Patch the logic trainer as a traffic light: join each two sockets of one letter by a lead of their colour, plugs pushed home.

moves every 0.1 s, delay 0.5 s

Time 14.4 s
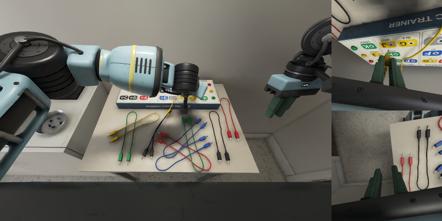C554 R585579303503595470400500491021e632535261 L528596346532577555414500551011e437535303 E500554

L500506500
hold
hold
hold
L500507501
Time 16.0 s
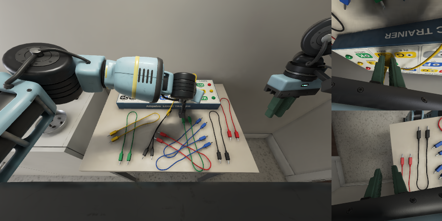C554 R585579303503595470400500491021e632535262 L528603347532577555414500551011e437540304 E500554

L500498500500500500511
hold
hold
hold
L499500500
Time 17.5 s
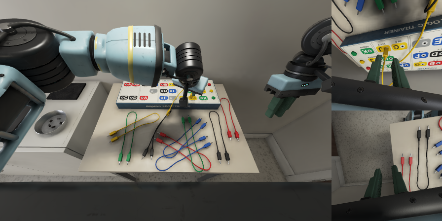C554 R584579303503595470400500491021e632535261 L523591341521590537413500549022e438530302 E500554

L475505474484498508500e492500500
L475506474484498509500
L475506473483498509500
L476506474483498508500
L476506474484499508500
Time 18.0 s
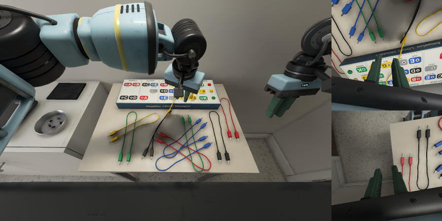C554 R584579303503595470400500491021e632535261 L511587326505600508412500547022e435526302 E500554

L476506474484499508500
L476507474483498508500
L477508474483498508500
L478512475483498508500
L480517477484498508500
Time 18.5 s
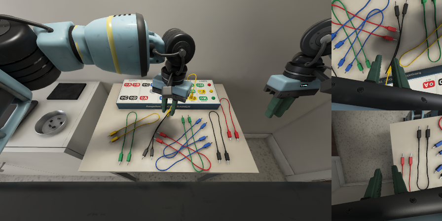C554 R585580303503595470400500491021e632535261 L498590312490597478410501543022e431528302 E500554

L483523480484499507500e499521501
L487527484484499507500e505524501
L493527489486499506500e508525500
L497524493489499505500e512518500
L499515496494499503500e508508500
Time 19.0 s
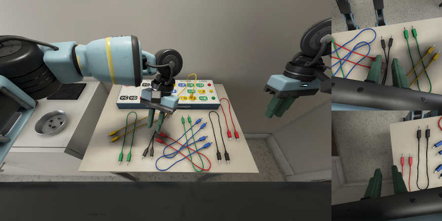C554 R584580303503595470400500491021e632535261 L486595298478583449408500540022e426536303 E500554

hold
hold
hold
L494503491500501500496
L489507481500502500500
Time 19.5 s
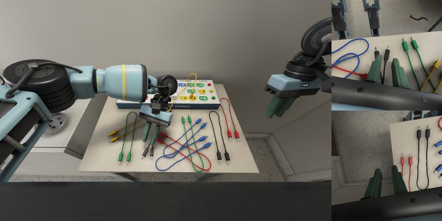C554 R585580303503595470400500491021e632535261 L481608291471565429408500538022e428547303 E500554

L487510477500502500500
L489511479
L494512488500501500500
L498512496500501500482
L501508500
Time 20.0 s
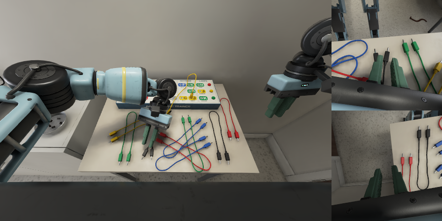C554 R584580303503595470400500491021e632535261 L479609288470564429408500539018e428548303 E500554

L501505500
L498501501
L494498501e494494500
L492501502
L493505502500500500510
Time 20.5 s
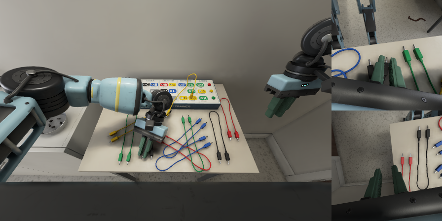C554 R584579303503595470400500491021e632535261 L475614281468564430409500541011e423551302 E500554

L496505501500500500508
L498503500
L500500500500500500500
L501498501500500500503
L504491508
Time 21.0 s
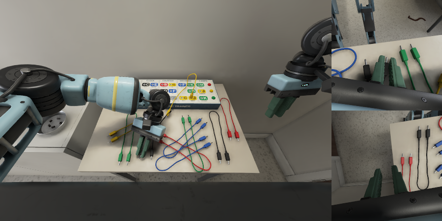C554 R585579303503595470400500491021e632535261 L473614282469564430409500541012e421550302 E500554

L507484515
L510484522
L511490524
L507495516
L502499505
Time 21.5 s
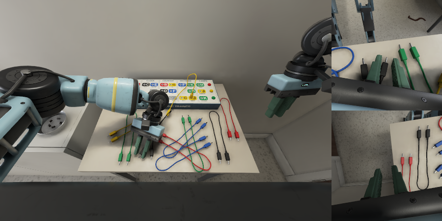C554 R585579303503595470400500491021e632535261 L472614282469564430409500541022e421550302 E500554

hold
hold
hold
hold
L498509491500503500500
